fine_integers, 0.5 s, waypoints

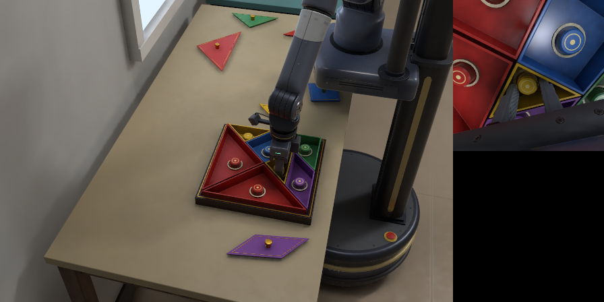R 202 479 34, 1 0 -100, 1 -100 0, 34. Base. Camera 55 1515 1075, 20 -70 -68, -97 -26 -2
20195,47920,3384,31400,94,83,3415,0,0,0

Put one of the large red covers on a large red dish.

22205,45668,7312,31402,100,79,3415,3,-4,0
